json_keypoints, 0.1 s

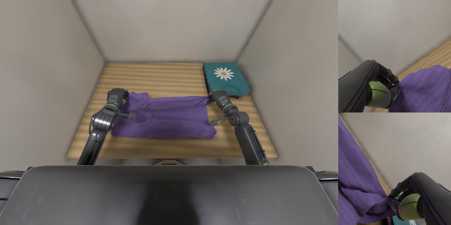R 514 -260 95, 65 -1 -76, 69 42 58, 0, tips 18 49 121, 22 60 127, 1 52 125, -13 48 121, -28 50 110. L 473 235 153, 58 0 -81, -81 1 -58, 0, tips 19 -49 120, 22 -62 127, 4 -52 124, -13 -49 122, -28 -52 109. Base. Head 0 60. Camera 88 0 647, 50 0 -87, 0 -100 0
{"right": {"points": [436.1, -259.4, 186.3, 506.7, -264.7, 88.9, 520.5, -256.2, 100.6], "thumb": [17.9, 48.8, 120.8], "index": [22.3, 60.1, 127.2], "middle": [1.3, 52.2, 124.8], "ring": [-12.8, 48.2, 121.3], "little": [-27.9, 50.3, 109.5]}, "left": {"points": [403.1, 235.1, 250.6, 464.9, 235.0, 147.3, 481.1, 234.8, 159.0], "thumb": [18.7, -49.4, 120.1], "index": [22.0, -62.0, 126.9], "middle": [3.8, -51.7, 123.6], "ring": [-12.6, -49.0, 121.8], "little": [-27.9, -51.8, 109.4]}, "base": [0.0, 0.0, 0.000], "head": [-0.001, 1.046]}

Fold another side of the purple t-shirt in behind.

{"right": {"points": [449.9, -259.5, 188.2, 519.1, -264.8, 89.8, 533.2, -256.3, 101.3], "thumb": [21.0, 81.3, 98.8], "index": [18.8, 29.4, 112.9], "middle": [4.4, 41.5, 118.8], "ring": [-12.8, 49.0, 121.3], "little": [-28.0, 50.2, 109.5]}, "left": {"points": [423.6, 235.0, 252.3, 484.5, 234.8, 148.3, 500.8, 234.7, 159.9], "thumb": [21.7, -79.0, 100.2], "index": [19.3, -30.8, 112.7], "middle": [4.8, -42.7, 118.6]}, "head": [-0.003, 1.045]}
